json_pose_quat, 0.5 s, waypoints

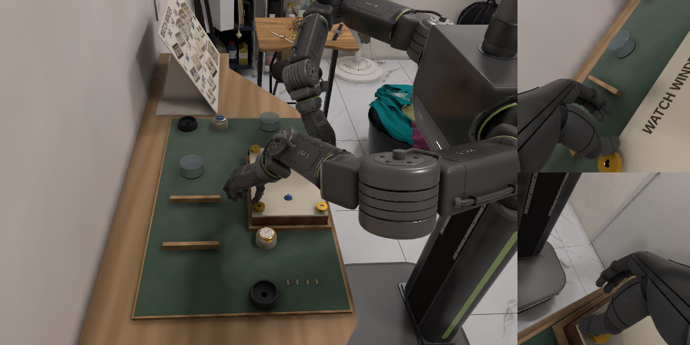R 327 -118 887, 1 0 -100, -49 87 0, 43, tips 16 7 105, 20 62 105, 5 62 105, -8 33 55, -18 33 50. L 525 45 888, 0 0 -100, -94 35 0, 29, tips 12 -20 104, 20 -62 105, 5 -62 105, -8 -34 55, -18 -33 50. Base. Camera 551 685 1539, -6 -74 -67, -100 6 3
{"right": {"position": [0.327, -0.118, 0.887], "rotation": [0.003, -0.255, 0.967, 0.000], "gripper": 0.043, "thumb": [0.016, 0.007, 0.105], "index": [0.020, 0.062, 0.105], "middle": [0.005, 0.062, 0.105], "ring": [-0.008, 0.033, 0.055], "little": [-0.018, 0.033, 0.050]}, "left": {"position": [0.525, 0.045, 0.888], "rotation": [0.002, -0.570, 0.821, 0.001], "gripper": 0.029, "thumb": [0.012, -0.020, 0.104], "index": [0.020, -0.062, 0.105], "middle": [0.005, -0.062, 0.105], "ring": [-0.008, -0.034, 0.055], "little": [-0.018, -0.033, 0.050]}, "base": [0.000, 0.000, 0.000]}

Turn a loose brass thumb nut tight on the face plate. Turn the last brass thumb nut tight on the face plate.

{"right": {"position": [0.357, -0.116, 0.887], "rotation": [0.002, -0.255, 0.967, 0.000], "gripper": 0.030, "thumb": [0.013, 0.020, 0.104], "little": [-0.017, 0.032, 0.050]}, "left": {"position": [0.516, 0.078, 0.887], "rotation": [0.001, -0.571, 0.821, 0.000], "gripper": 0.035, "thumb": [0.012, -0.014, 0.104]}}
